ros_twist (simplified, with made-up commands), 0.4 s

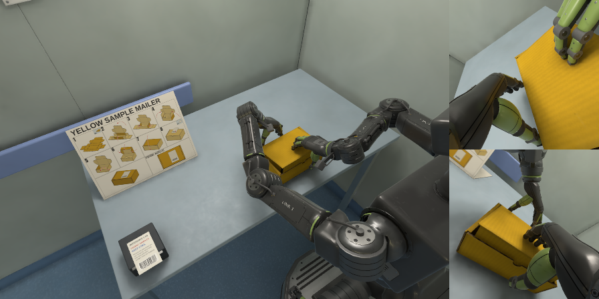R 421 0 883, 24 3 -97, 97 5 25, 84, tips 15 0 124, 21 98 125, 4 100 125, -12 95 122, -28 95 107. L 584 29 847, -10 -1 -99, -11 99 0, 96, tips 16 11 123, 21 -104 125, 4 -106 126, -13 -107 122, -27 -103 103. Base. Camera -11 554 1687, 59 -30 -75, -50 -86 -5

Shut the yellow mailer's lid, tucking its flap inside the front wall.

right_twist: {linear: {x: -0.023, y: 0.000, z: -0.016}, angular: {x: -0.02, y: 0.44, z: 0.00}}
right_gripper: {position: 0.081}
right_thumb: {thumb_x: 0.000, thumb_y: 0.000, thumb_z: 0.000}
right_index: {index_x: 0.000, index_y: -0.005, index_z: -0.001}
right_middle: {middle_x: 0.000, middle_y: -0.006, middle_z: 0.001}
right_ring: {ring_x: 0.000, ring_y: 0.000, ring_z: 0.000}
right_little: {little_x: 0.000, little_y: 0.000, little_z: 0.000}
left_twist: {linear: {x: 0.000, y: 0.000, z: 0.000}, angular: {x: 0.00, y: 0.00, z: 0.00}}
left_gripper: {position: 0.096}
left_thumb: {thumb_x: 0.000, thumb_y: 0.000, thumb_z: 0.000}
left_index: {index_x: 0.000, index_y: 0.000, index_z: 0.000}
left_middle: {middle_x: 0.000, middle_y: 0.000, middle_z: 0.000}
left_ring: {ring_x: 0.000, ring_y: 0.000, ring_z: 0.000}
left_little: {little_x: 0.000, little_y: 0.000, little_z: 0.000}
cmd_vel: {linear: {x: 0.000, y: 0.000}, angular: {z: 0.000}}
